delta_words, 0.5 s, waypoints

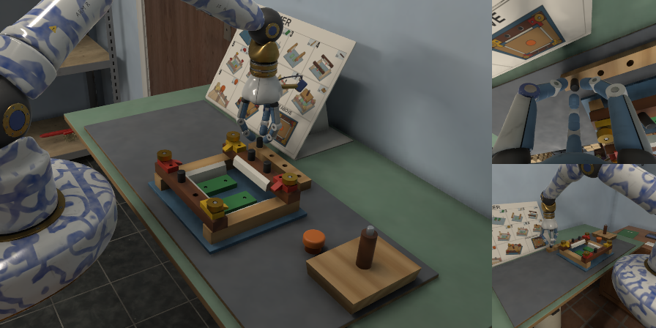R 52 547 1057, 1 100 0, -31 0 -95, 23, tips 0 -20 146, 17 10 146, -17 10 146. Base. Camera 609, 2 51 86, 100 -3 0

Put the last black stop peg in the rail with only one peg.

R down 8 tipaway 0 close 7t500504500i496498500m504498500 B500500500
